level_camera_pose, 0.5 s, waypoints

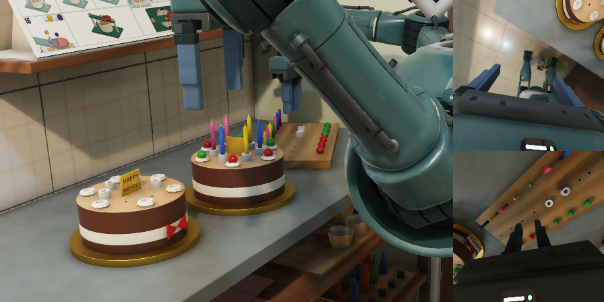R 131 320 1508, 0 100 0, 60 0 80, 26. L -22 139 787, 0 100 0, 39 0 92, 110. Base. Camera 427, -2 27 96, 100 6 0
R533580627500600500560500580026 L494535447500600500539500592110 B500500500

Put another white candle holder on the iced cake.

R538592642500600500560500580026
